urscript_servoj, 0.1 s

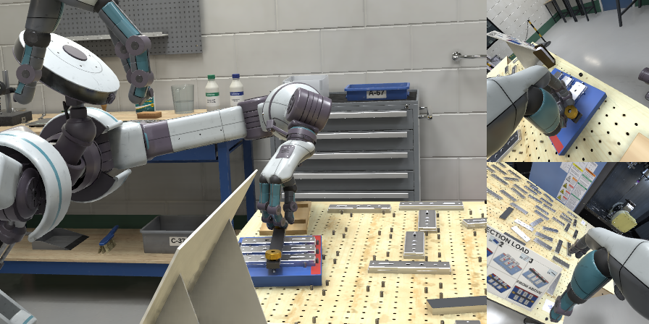R joints 32 116 32 52 112 -92 -22, 564 -810 442, 0 0 -100, 100 0 0, 119, tips 21 -14 152, 30 130 154, 6 130 155. L joints 132 38 -83 106 121 -70 -42, 639 -23 70, 1 -1 -100, 31 95 0, 6, tips 7 -50 147, 35 -79 154, 8 -72 153. Torso joints 273. Camera 946 -1649 521, -23 96 -19, 97 22 -6
servoj([0.5583, 2.0203, 0.5613, 0.9039, 1.9609, -1.6128, -0.3856]) # right
rq_move(0) # right
set_thumb([0.021, -0.014, 0.152]) # right
set_index([0.030, 0.130, 0.154]) # right
set_middle([0.006, 0.130, 0.155]) # right
servoj([2.3026, 0.6574, -1.4493, 1.8414, 2.1062, -1.2157, -0.7391]) # left
rq_move(243) # left
set_thumb([0.007, -0.050, 0.147]) # left
set_index([0.035, -0.079, 0.154]) # left
set_middle([0.008, -0.072, 0.153]) # left
set_torso([0.273])

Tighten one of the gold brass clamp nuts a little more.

servoj([0.5677, 2.0183, 0.5597, 0.9178, 1.9562, -1.6138, -0.3759]) # right
servoj([2.2778, 0.6116, -1.4227, 1.7772, 2.1902, -1.3541, -0.9547]) # left
rq_move(255) # left
set_thumb([0.021, -0.068, 0.141]) # left
set_index([0.031, -0.060, 0.148]) # left
set_middle([0.008, -0.064, 0.148]) # left
set_torso([0.274])
